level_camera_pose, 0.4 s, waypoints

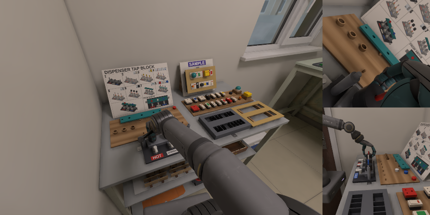R -46 462 372, 1 100 0, -38 0 93, 36, tips 13 15 104, 18 63 105, 4 64 105. Camera 537, 0 62 79, 100 0 0
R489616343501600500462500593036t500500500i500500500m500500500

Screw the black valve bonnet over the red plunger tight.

R488616343500600500557500582020t501511498i499492498m500494498
